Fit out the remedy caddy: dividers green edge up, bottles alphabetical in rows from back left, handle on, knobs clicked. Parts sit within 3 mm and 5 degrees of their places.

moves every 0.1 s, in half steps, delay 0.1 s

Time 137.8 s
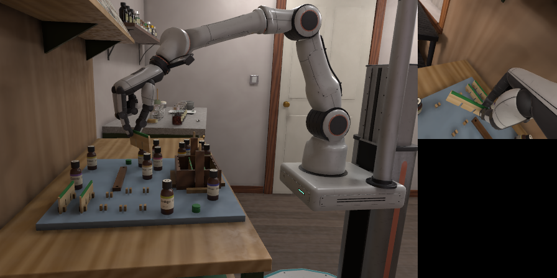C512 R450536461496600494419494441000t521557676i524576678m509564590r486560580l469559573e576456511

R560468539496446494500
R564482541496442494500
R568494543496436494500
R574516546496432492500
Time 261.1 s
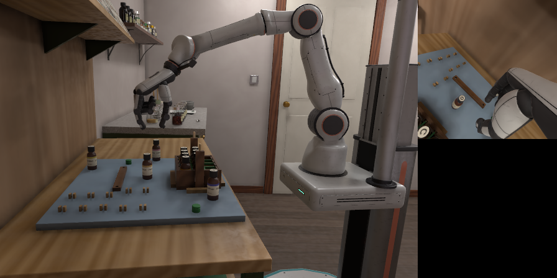C512 R446542510502600500405501470026t521533676i522600678m509562605r486557594l470555585e576456520

R377498510502540506500
R379500508502540504500
R381504508502538504500
R385510508502538506500
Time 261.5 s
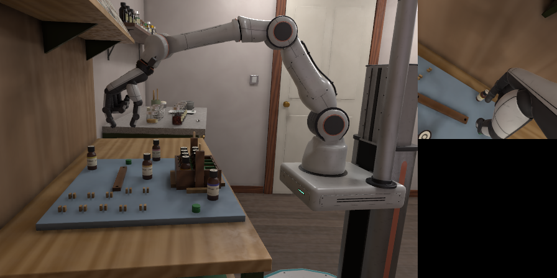C512 R419542511502600499400502498026t521533676i522600678m509562605r486557594l470555585e555468518

R397530509502534506500
R410550508502530504500
R426558506502524504500
R446550505502518504500
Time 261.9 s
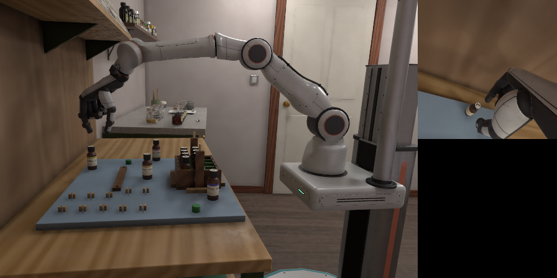C512 R400551513501600499402501521026t521533676i522600678m509562605r486557594l470555585e536487516

R470530503502510504500
R490512502
hold
hold
